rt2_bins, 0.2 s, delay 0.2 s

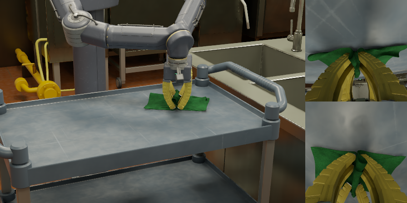R 709 -299 839, 0 1 -100, -84 -55 0, 3. L 671 -240 850, 29 -46 -84, 85 53 0, 4. Camera 1636 -1638 1466, -57 74 -35, 79 61 1

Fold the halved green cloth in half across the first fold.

0 128 128 128 128 128 128 243 128 128 128 128 128 128 241
